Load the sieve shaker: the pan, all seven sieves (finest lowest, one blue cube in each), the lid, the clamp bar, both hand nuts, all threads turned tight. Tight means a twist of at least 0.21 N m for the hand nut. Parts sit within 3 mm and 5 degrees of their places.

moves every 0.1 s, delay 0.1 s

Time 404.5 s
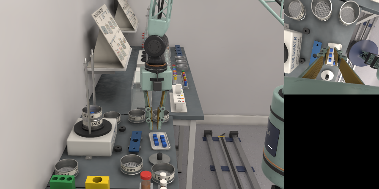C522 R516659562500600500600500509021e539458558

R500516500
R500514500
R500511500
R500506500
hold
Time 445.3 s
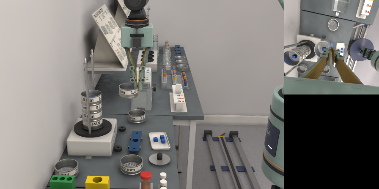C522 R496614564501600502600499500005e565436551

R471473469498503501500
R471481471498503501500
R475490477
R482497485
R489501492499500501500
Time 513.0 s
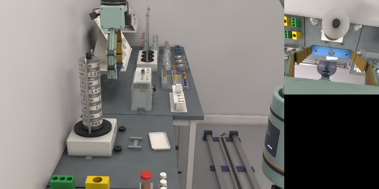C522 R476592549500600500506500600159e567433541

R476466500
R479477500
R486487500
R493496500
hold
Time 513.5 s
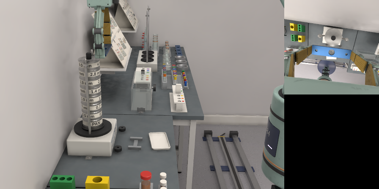C522 R466576549501600500505500600159e568433541

hold
hold
R494500500
R488500500
R478500501
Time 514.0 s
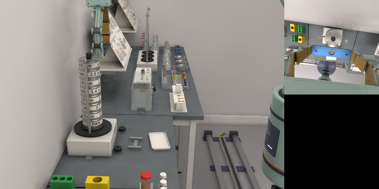C522 R465576549500600500505500600159e567433541

R473500501
R474502501
R480504501
R489507501
R497511500
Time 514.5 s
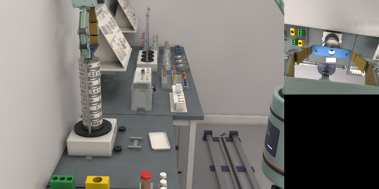C522 R454577550501600500505500600159e558440541

R500512500
R501512500
R500511500
R500509500
R500505500
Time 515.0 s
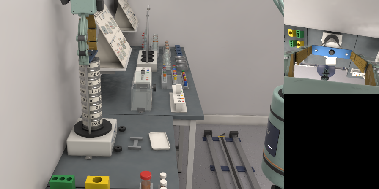C522 R453583550500600500505500600159e556441541

hold
hold
R500501500500500500517
hold
hold
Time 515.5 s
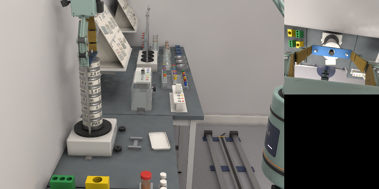C522 R453584550500600500505500600160e555442541

hold
R500499500
hold
R500497500
R500493500
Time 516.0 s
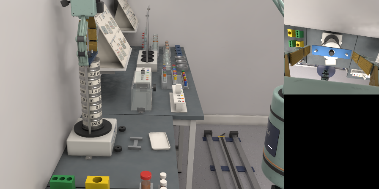C522 R453584550500600500505500600176e555442541

R501487500
R502480500
R506478499
R512480499
R515486499
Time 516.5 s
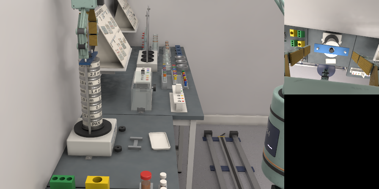C522 R454577550500600500505500600176e559439541

R513491500
R508496500
hold
R500500500
hold
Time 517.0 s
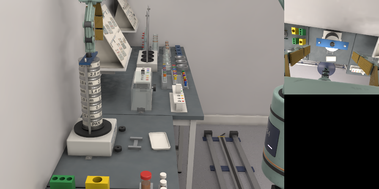C522 R459572549499600500505500600176e565435541

hold
R501497500500500500460
R505495499500500500460
R514500499500501500460
R523511498500503500500
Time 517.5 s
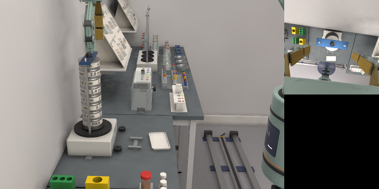C522 R460571549500600500505500600175e565434541

R532522497500504500460
R538530495500504500460
R537538494500503499460
R533543493500502499460
R526547492500501499460
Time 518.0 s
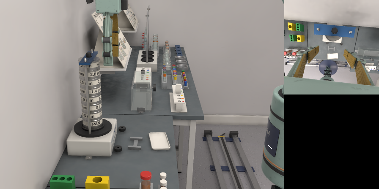C522 R476584547499600500511500599107e572430540

R521549492500500499460
R512552492500500499463
R506554491500499500500
R499554491499498500500
R496553491499497500500
